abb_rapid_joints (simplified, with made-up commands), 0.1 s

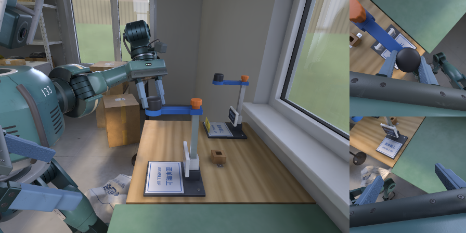R joints 70 56 -30 127 -76 83 7, 377 -132 283, 30 68 -67, 90 -43 -3, 110. L joints 116 68 -73 128 -70 91 30, 355 209 280, 38 -25 -89, -59 -81 -2, 44. Torso joints 254. Base. Camera 611 -281 478, -33 86 -40, 93 37 4
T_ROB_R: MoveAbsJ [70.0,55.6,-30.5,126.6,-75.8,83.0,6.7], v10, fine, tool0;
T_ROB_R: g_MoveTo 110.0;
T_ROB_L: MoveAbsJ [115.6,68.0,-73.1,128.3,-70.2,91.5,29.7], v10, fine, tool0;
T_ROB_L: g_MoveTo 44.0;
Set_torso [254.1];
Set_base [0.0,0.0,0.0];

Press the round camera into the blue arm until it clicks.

T_ROB_R: MoveAbsJ [70.3,55.2,-30.9,126.1,-76.0,83.2,6.8], v20, fine, tool0;
T_ROB_L: MoveAbsJ [113.8,69.0,-74.2,129.6,-71.5,90.1,29.3], v100, fine, tool0;
T_ROB_L: g_MoveTo 33.9;
Set_torso [253.1];
